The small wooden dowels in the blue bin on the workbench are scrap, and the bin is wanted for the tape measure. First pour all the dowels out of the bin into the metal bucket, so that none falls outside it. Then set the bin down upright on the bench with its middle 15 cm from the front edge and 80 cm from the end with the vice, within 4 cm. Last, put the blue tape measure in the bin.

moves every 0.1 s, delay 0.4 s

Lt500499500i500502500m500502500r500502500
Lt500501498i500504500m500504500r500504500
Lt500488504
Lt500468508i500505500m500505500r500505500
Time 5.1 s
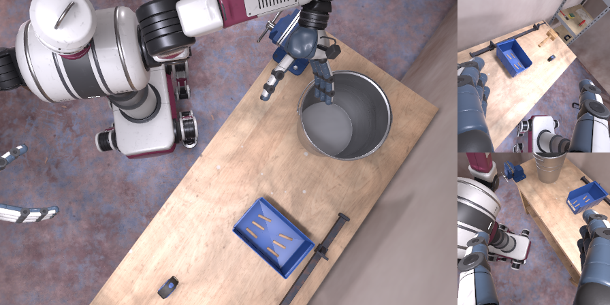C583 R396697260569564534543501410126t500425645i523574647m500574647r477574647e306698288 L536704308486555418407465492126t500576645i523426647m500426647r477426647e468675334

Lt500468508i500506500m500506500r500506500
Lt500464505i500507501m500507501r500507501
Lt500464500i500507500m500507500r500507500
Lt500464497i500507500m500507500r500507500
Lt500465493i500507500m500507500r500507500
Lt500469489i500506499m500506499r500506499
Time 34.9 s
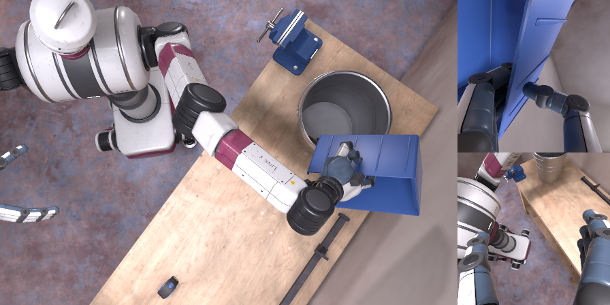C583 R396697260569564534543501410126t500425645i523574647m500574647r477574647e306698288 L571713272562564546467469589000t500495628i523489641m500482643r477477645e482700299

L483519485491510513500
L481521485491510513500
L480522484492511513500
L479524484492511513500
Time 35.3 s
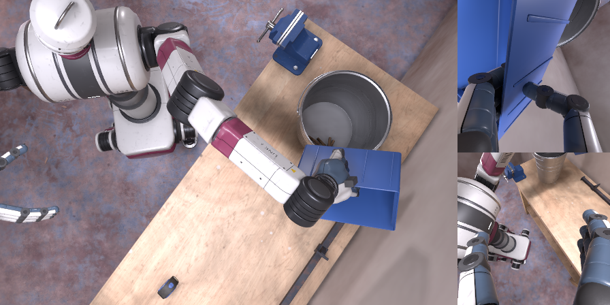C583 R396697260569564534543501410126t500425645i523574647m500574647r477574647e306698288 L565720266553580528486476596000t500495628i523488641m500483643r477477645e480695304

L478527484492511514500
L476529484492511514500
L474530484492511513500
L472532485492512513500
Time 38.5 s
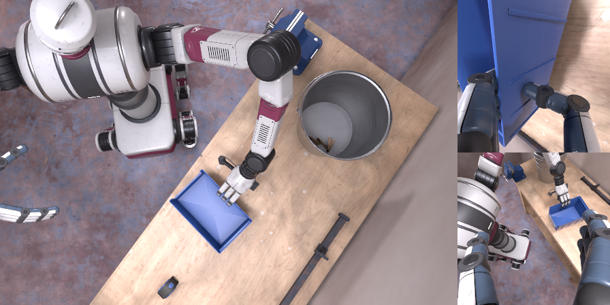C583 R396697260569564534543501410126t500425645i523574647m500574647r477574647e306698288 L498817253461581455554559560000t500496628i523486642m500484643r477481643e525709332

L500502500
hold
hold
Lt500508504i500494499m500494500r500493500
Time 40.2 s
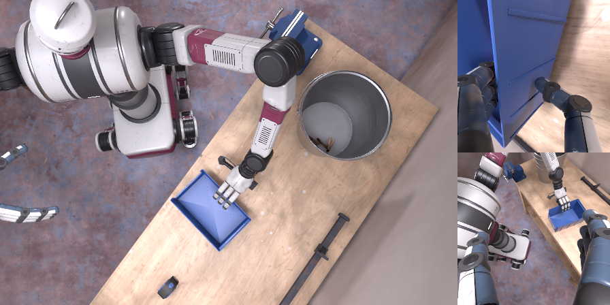C583 R396697260569564534543501410126t500425645i523574647m500574647r477574647e306698288 L498824253461580454554560559041t500512644i523455647m500453647r477452647e529716331

L501485501t500524500m500511500
L502476501
L502469502
L502460502
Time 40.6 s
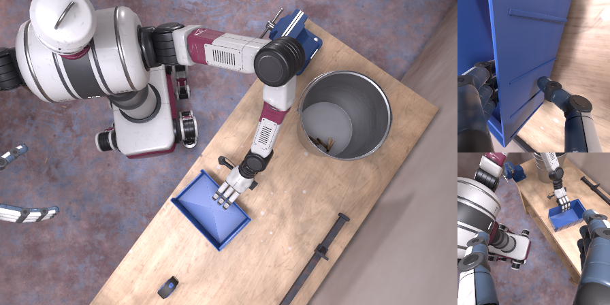C583 R396697260569564534543501410126t500425645i523574647m500574647r477574647e306698288 L498823253461580454553560559043t500518645i523457647m500457647r477457647e529716331

L502453501501500500500
L498451495503496502500
L492455486504492505500
L486472477506489507500
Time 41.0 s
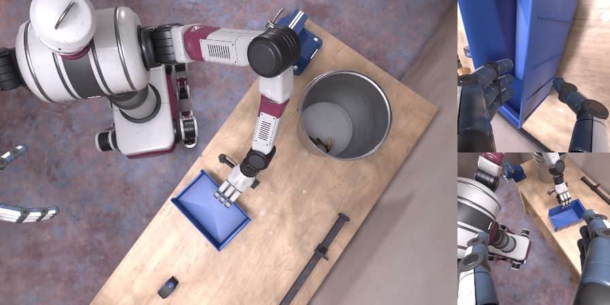C583 R396697260569564534543501410126t500425645i523574647m500574647r477574647e306698288 L499809254461580454553560559057t500538645i523463646m500463647r477463647e523705336

L483489470507487509500
L481499467508486510500
L480501468508486509500e479501466
L480502469507485509500e478502467
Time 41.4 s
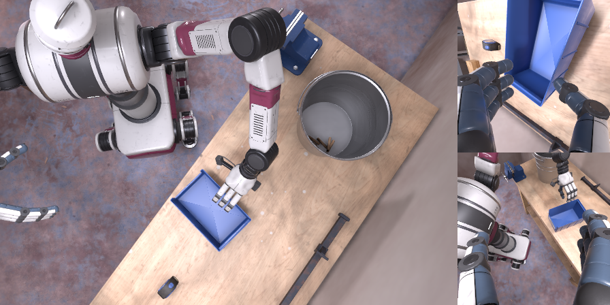C583 R396697260569564534543501410126t500425645i523574647m500574647r477574647e306698288 L496791249461580455543560568057t500538645i523463646m500463647r477463647e511693336

L479502468507485509500e480504469
L480503468507485509500e481506471
L481503468507485509500e479508472
L481502468507485509500e478509473
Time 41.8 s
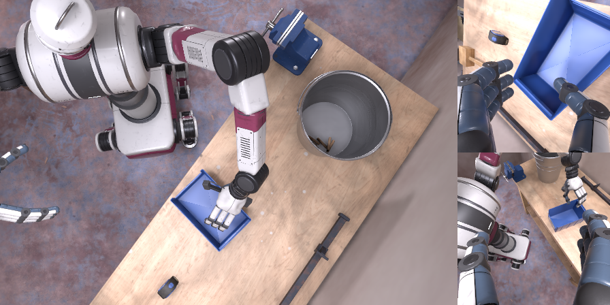C583 R396697260568564534543501410126t500425645i523574647m500574647r477574647e306698288 L489791237460580456523555580057t500538645i523463646m500463647r477463647e505693325

L480502468507486509500e478510474
L480502468507486509500e478511474
L480503468507485509500e478513475
L480505468507485509500e478515477
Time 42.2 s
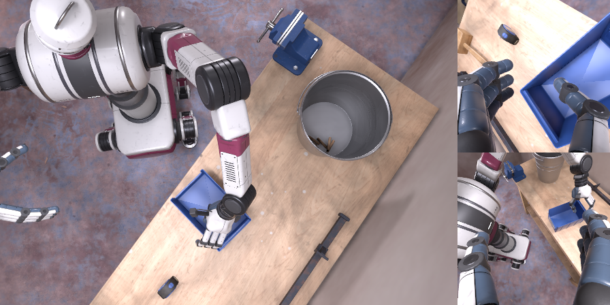C583 R396697260569564534543501410126t500425645i523574647m500574647r477574647e306698288 L479792221459580456493545589057t500538645i523463646m500463647r477463647e492696308

L481508469507485509500e479519476
L481510468507485509500e480521477
L481512468507485509500e481524477
L480514468506485509500e481527477
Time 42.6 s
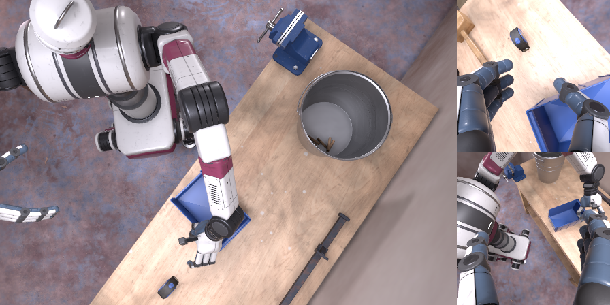C583 R396697260569564534543501410126t500425645i523574647m500574647r477574647e306698288 L471793209458579457472534590057t500538645i523463646m500463647r477463647e484700300

L481516469506486509500
L482517471506486508500
L485515473506487507500
L488511479504490506500
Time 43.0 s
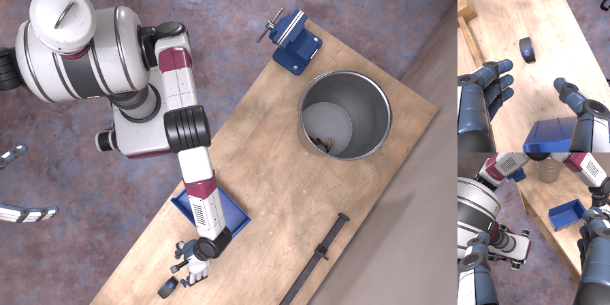C583 R396697260569564534543501410126t500425645i523574647m500574647r477574647e306698288 L462798195456579456449518584057t500538645i523463646m500463647r477463647e475710289

L491508485503493504500
L496504493
L499501498
hold
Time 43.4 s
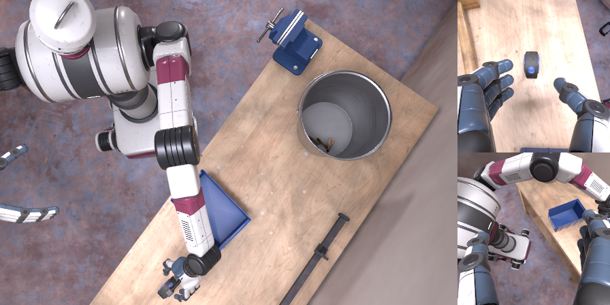C583 R396697260569564534543501410126t500425645i523574647m500574647r477574647e306698288 L454805183456578456431502573057t500538645i523463646m500463647r477463647e467726279

hold
L498508497
L496518495
L493528493
L492533491
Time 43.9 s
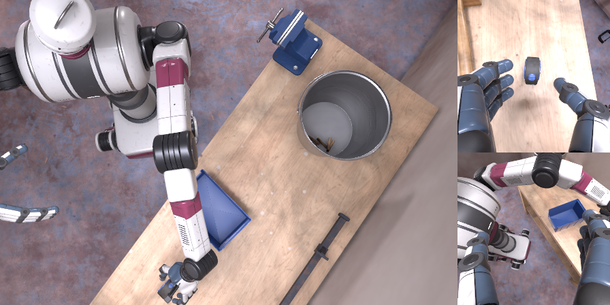C583 R396697260569564534543501410126t500425645i523574647m500574647r477574647e306698288 L453806181456578456429500570057t500538645i523463646m500463647r477463647e466728278

L491534490
L491531490
L492527491
L493522493
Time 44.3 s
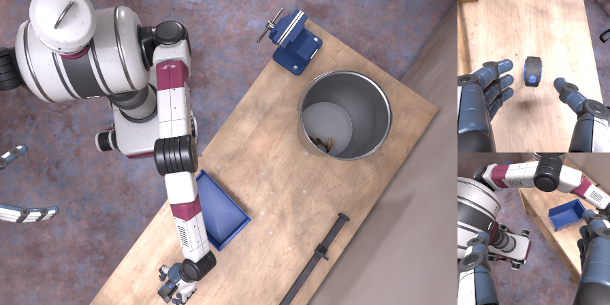C583 R396697260569564534543501410126t500425645i523574647m500574647r477574647e306698288 L451815178456578456429500571057t500538645i523463646m500463647r477463647e465738275

L494517494
L495513496
L497508498
hold
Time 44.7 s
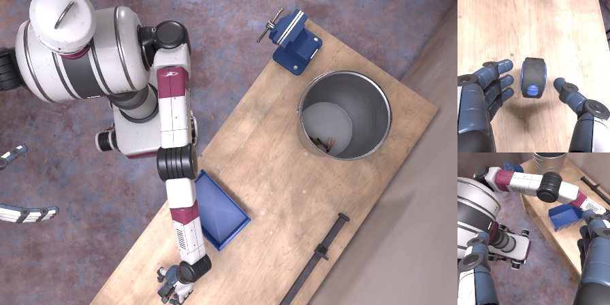C583 R396697260569564534543501410126t500425645i523574647m500574647r477574647e306698288 L447827174456578456429500571057t500538645i523463646m500463647r477463647e464753273

hold
hold
Lt500492500i500508500m500508500r500508500
Lt500488500i500512500m500512500r500512500
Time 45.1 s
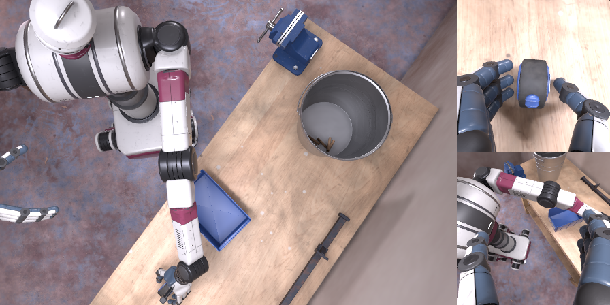C583 R396697260569564534543501410126t500425645i523574647m500574647r477574647e306698288 L446832173456578456429500571057t500538645i523463646m500463647r477463647e464759273

Lt500488500i500512500m500512500r500512500
Lt500488500i500512500m500512500r500512500
Lt500488500i500511500m500511500r500512500
Lt500491498i500504499m500505499r500505499
Lt500481493i500508497m500509497r500508497
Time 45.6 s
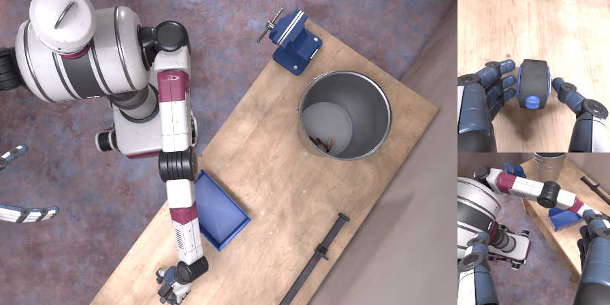C583 R396697260569564534543501410126t500425645i523574647m500574647r477574647e306698288 L446832173456578455429500570043t500532645i523471647m500471647r477470647e464759273

Lt500470485i500514495m500515494r500514494
L501496501t500469483i500516494m500516493r500516493
L502487503t500467483i500519493m500520493r500519493
L503476504
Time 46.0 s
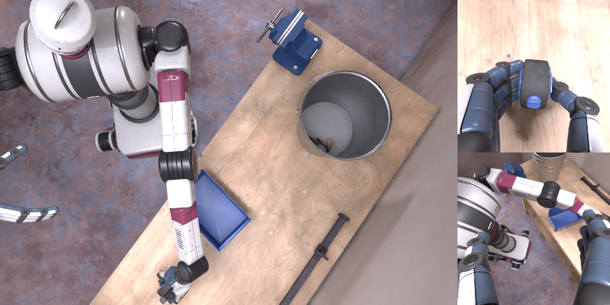C583 R396697260569564534543501410126t500425645i523574647m500574647r477574647e306698288 L446832173456578455429500571028t500524645i523478647m500478647r477478647e464759273

L503469507501501500500t500469484r500520493
L505462509501501499500
L506455510501500499500
L507450514501500499500e496452510
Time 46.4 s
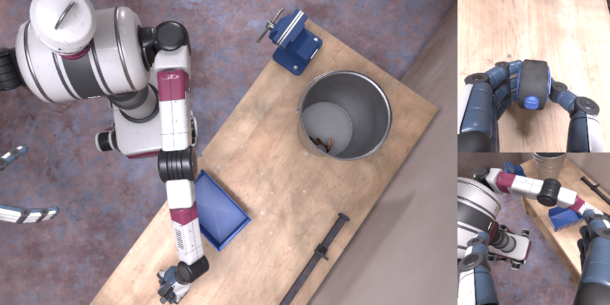C583 R396697259569564534543501410126t500425645i523574647m500574647r477574647e306698288 L446829174456578455429500570026t500522644i523478646m500478646r477478646e464755273

L510449519502500498500e494451514
L514454527503501498500
L518462535503501498500
L522473541503501497500
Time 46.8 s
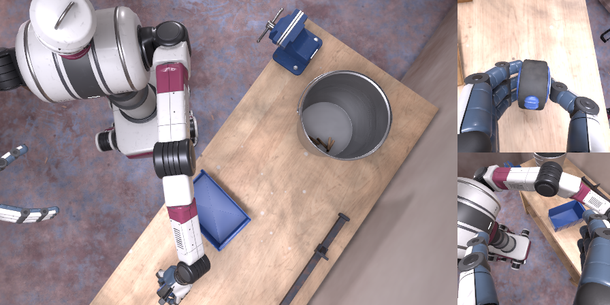C583 R396697259569564534543501410126t500425645i523574647m500574647r477574647e306698288 L448812178456579456429500571026t500522644i523478646m500478647r477478646e464738275

L524485546504500496500
L526494548504500497500
L526499549504501497500
L527501549504501497500e508475523
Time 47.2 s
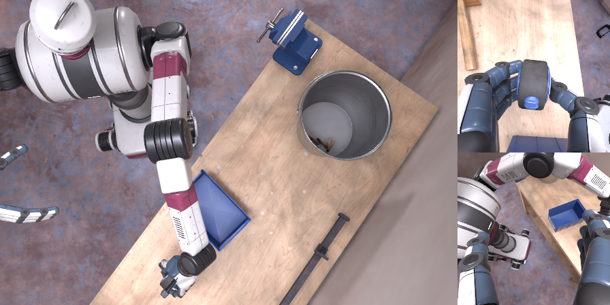C583 R396697259569564534543501410126t500425645i523574647m500574647r477574647e306698288 L455794190459581459430500571026t500522644i523478646m500478647r477478646e464716283

L526502550504501497500
L525502548504501497500
L524502544504501497500
L521501537504501497500
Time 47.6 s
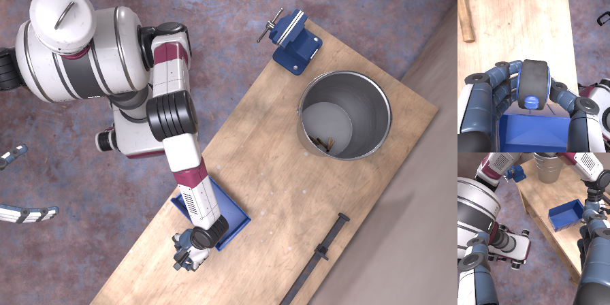C583 R396697259569564534543501410126t500425645i523574647m500574647r477574647e306698288 L466792211462585462430501571026t500522644i523478646m500478647r477478646e468700295

L516501528503500497500
L510501517
L504500507
hold
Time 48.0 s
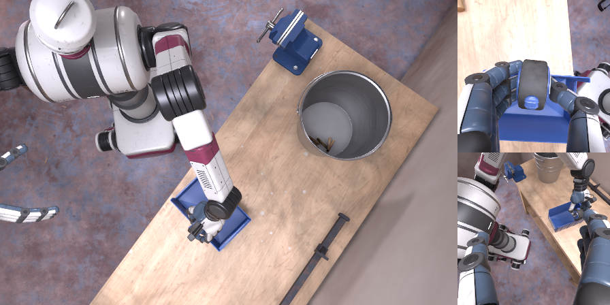C583 R396697260569564534543501410126t500425645i523574647m500574647r477574647e306698288 L477793232466588467431500572026t500522644i523478646m500478647r477478646e473690307

hold
hold
L500509500
L499520500
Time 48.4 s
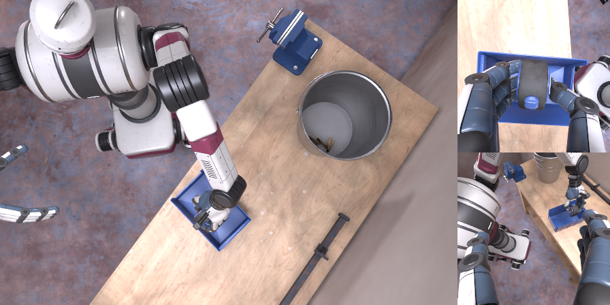C583 R396697260569564534543501410126t500425645i523574647m500574647r477574647e306698288 L479793236467589468430500572026t500522644i523478646m500478647r477478646e474689309

L499531500
L500537500e514519483
L500541501
L500541501500500500500
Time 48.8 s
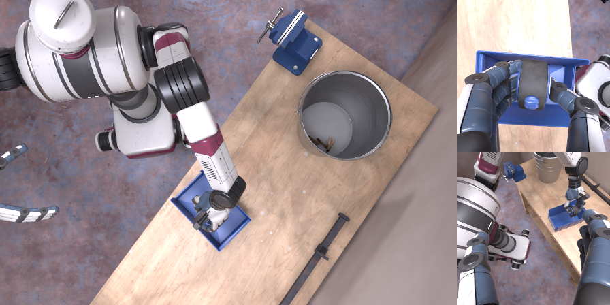C583 R396697260569564534543501410126t500425645i523574647m500574647r477574647e306698288 L479798236468589468431500572026t500522644i523478646m500478647r477478646e475690307

L500537501
L500532500
L500526500
L500521501
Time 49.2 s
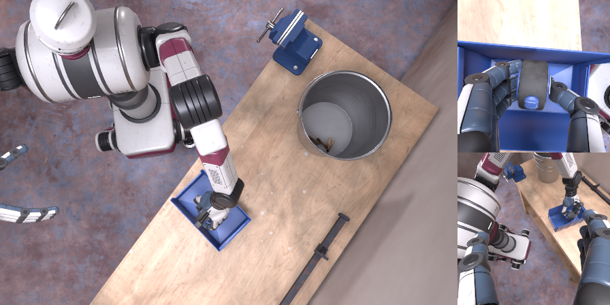C583 R396697260569564534543501410126t500425645i523574647m500574647r477574647e306698288 L479815236467589469431500572026t500522644i523478646m500478647r477478646e483699300

L500517501
L500513500
L500507500
hold
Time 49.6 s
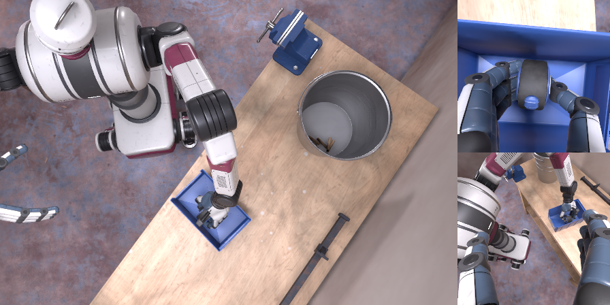C583 R396697259569564534543501410126t500425645i523574647m500574647r477574647e306698288 L479827236467589469431500572026t500522644i523478646m500478647r477478646e490708296

L500503500501500500500
hold
hold
Lt500476490i500514496m500516495r500515496
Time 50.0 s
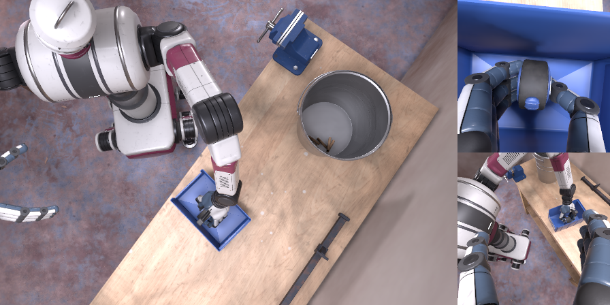C583 R396697260569564534543501410126t500425645i523574647m500574647r477574647e306698288 L479830236467589468431501572026t500522644i523479646m500479647r477478646e492710295

Lt500491498i500505499m500506499r500505499
Lt500501500i500499500m500499500r500499500
Lt500502500i500498500m500498500r500498500
Lt500502499i500497500m500496500r500496499
Lt500503500i500496500m500496500r500496500
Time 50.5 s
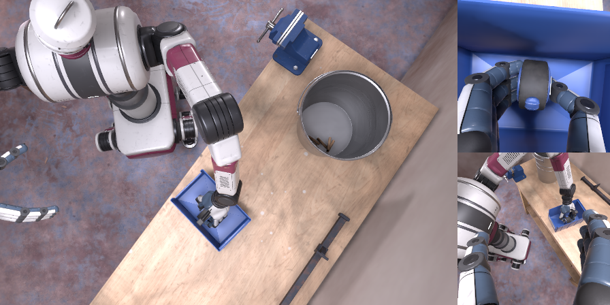C583 R396697260569564534543501410126t500425645i523574647m500574647r477574647e306698288 L479830236467589468431501572026t500522644i523479646m500479647r477478646e492710295

Lt500509500i500491500m500491500r500492500
Lt500510500r500493500
Lt500507500
Li500497501
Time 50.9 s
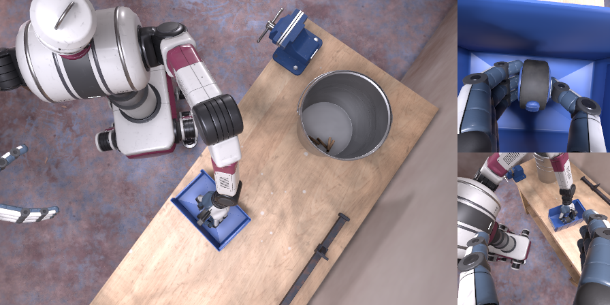C583 R396697259569564534543501410126t500425645i523574647m500574647r477574647e306698288 L479831236467589468431500572031t500525645i523477646m500477647r477476647e492711295

L500499500
L500492500
L500484500
L500477500
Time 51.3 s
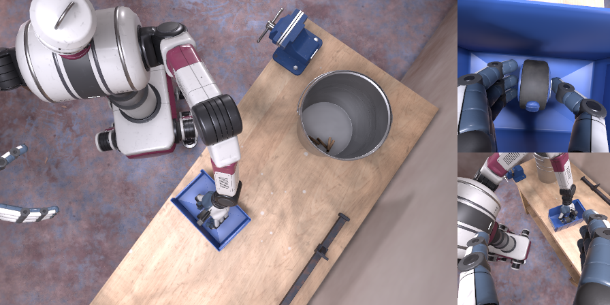C583 R396697260569564534543501410126t500425645i523574647m500574647r477574647e306698288 L479831236467589469431500572048t500533645i523469646m500468647r477468646e491710295

L500472500
L499465500e479477511
L499458501e475474514
L499453502e475473518
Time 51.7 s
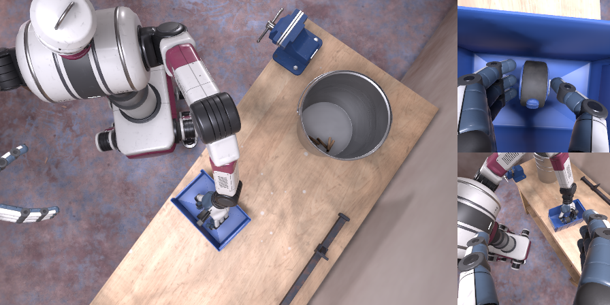C583 R396697260569564534543501410126t500425645i523574647m500574647r477574647e306698288 L479827236467589468431500572049t500534645i523467647m500468647r477468646e490708296

L499452504e477474521
L499453511e479474525
L498455516e480474529
L496459520e482477530
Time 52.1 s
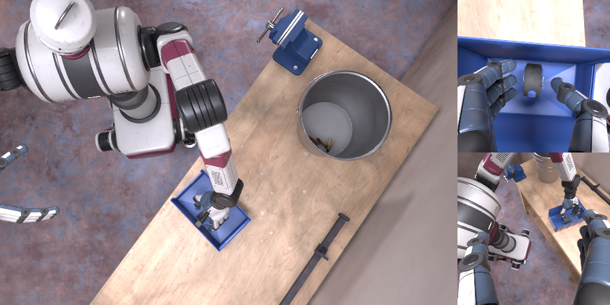C583 R396697260569564534543501410126t500425645i523574647m500574647r477574647e306698288 L479810236467589468431500572049t500534645i523467647m500468647r477468646e479695303

L496466521e484481528
L497475517
L498483512
L499492506
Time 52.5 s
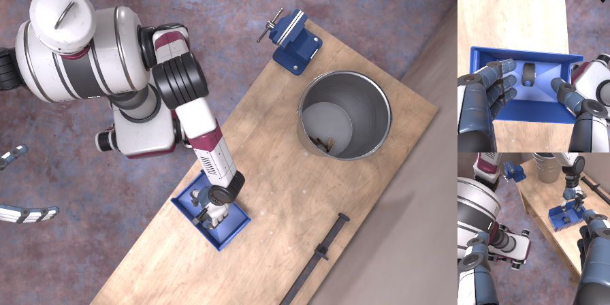C583 R396697260569564534543501410126t500425645i523574647m500574647r477574647e306698288 L479792241468589468430500572049t500534645i523467647m500468647r477468646e473686312

L500497502
hold
hold
hold
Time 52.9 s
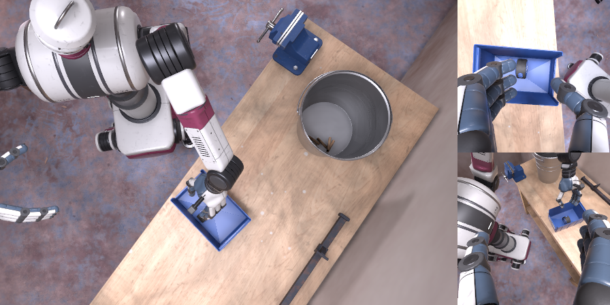C583 R396697260569564534543501410126t500425645i523574647m500574647r477574647e306698288 L477780248468589468431500572049t500534645i523467647m500468647r477468646e467680322

hold
hold
hold
hold
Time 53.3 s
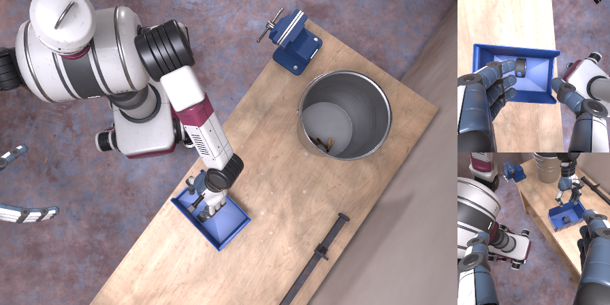C583 R396697260569564534543501410126t500425645i523574647m500574647r477574647e306698288 L477780249467589469431500572049t500534645i523467647m500468647r477468646e467679323

hold
hold
hold
hold
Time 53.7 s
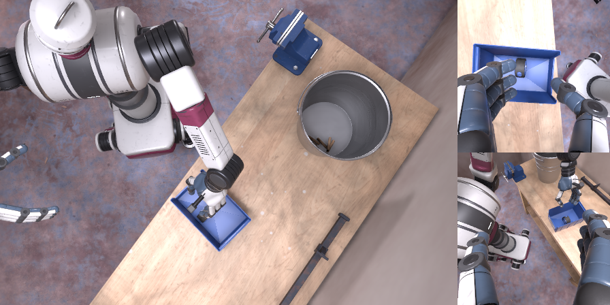C583 R396697260569564534543501410126t500425645i523574647m500574647r477574647e306698288 L477780249467589469431500572049t500534645i523467647m500468647r477468646e467679323

done
